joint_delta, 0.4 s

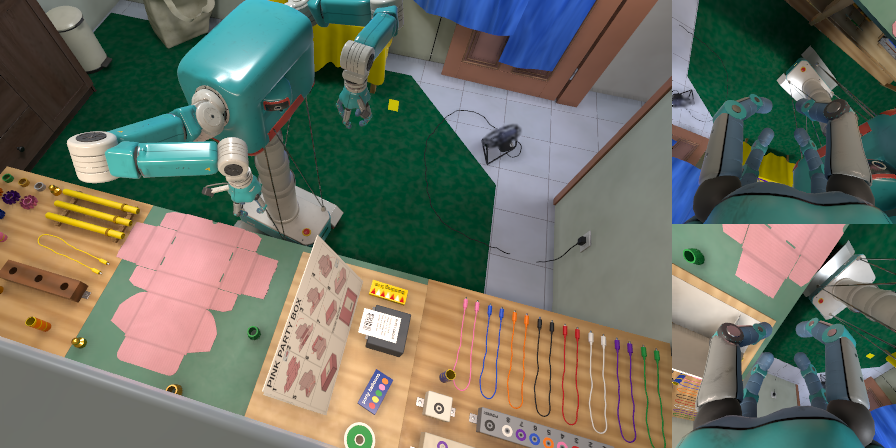R joints 42 120 -28 135 120 -82 -52, 263 -403 326, 0 0 -100, 0 100 0, 40, tips 0 -27 123, 27 0 123, 0 27 123, -27 0 123. L joints 107 23 -65 85 -73 100 -3, 383 -30 378, 0 0 -100, 0 -100 0, 39, tips 0 26 123, 26 0 123, 0 -26 123, -26 0 123. Torso joints 472. Base. Camera 724 -770 1253, -22 41 -88, 87 48 1

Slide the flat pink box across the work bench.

R499497502498499496501501t500500500i500500500m500500500r500500500 L499498499496500500497501t500500500i500500499m500500499r500500499 B499503470
